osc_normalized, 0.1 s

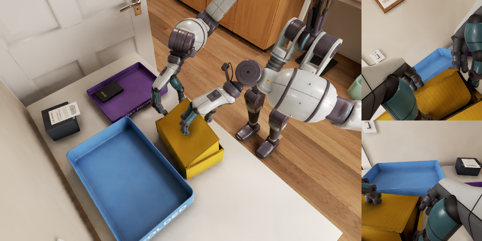R 719 -75 101, 9 53 -84, 96 -28 -7, 50, tips 21 23 153, 30 94 154, 6 93 155. L 716 57 121, 33 -5 -94, -93 16 -33, 69, tips 22 -14 153, 30 -103 155, 6 -104 155. Base. Camera 1051 424 834, -35 -47 -81, -77 63 -4

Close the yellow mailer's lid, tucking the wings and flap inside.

[0.000, 0.000, 0.000, 0.000, 0.000, 0.000, 0.17, 0.011, 0.019, 0.000, 0.006, -0.020, -0.006, 0.000, -0.020, 0.001, -0.001, -0.002, 0.006, -0.008, 0.009, -0.013, 0.09, -0.001, 0.012, 0.001, 0.001, -0.015, 0.000, -0.001, -0.006, 0.001, 0.000, 0.000, 0.000]
